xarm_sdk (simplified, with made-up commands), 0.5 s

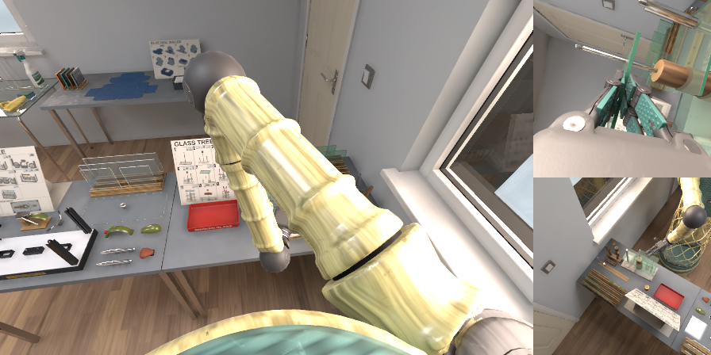R 612 -316 245, 81 -59 2, 1 -1 -100, 6. Base. Head -23 45. Camera 126 -32 893, 65 -27 -71, -38 -92 0
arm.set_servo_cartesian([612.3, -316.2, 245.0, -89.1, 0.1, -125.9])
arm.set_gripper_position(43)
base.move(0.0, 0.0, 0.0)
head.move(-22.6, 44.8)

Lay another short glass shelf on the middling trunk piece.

arm.set_servo_cartesian([611.1, -316.2, 191.4, -89.2, 0.2, -125.7])
arm.set_gripper_position(3)
head.move(-22.5, 44.8)
